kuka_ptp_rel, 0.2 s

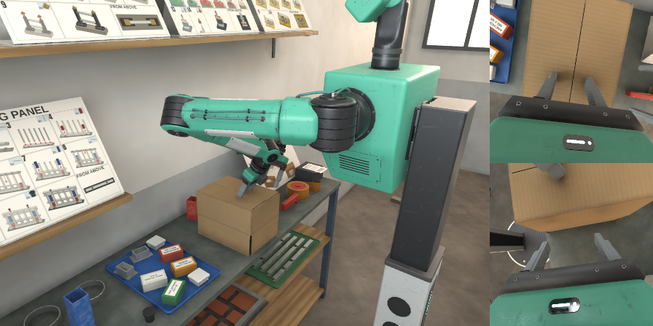R joints 52 46 -77 108 79 -57 142, 494 -100 989, -2 53 -85, 100 5 0, 85. L joints 88 20 -122 119 44 -73 118, 482 53 1008, 44 3 -90, 6 -100 0, 54. Torso joints 836. Base. Camera -259 976 1619, 58 -72 -39, -78 -63 1

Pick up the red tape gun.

R: PTP_REL {A1 0.79, A2 2.42, A3 -3.17, A4 -0.28, A5 -3.55, A6 -2.77, A7 0.36}
R: GRIP(77.2)
L: PTP_REL {A1 0.05, A2 0.02, A3 0.03, A4 0.04, A5 0.06, A6 -0.01, A7 -0.02}
L: GRIP(53.8)
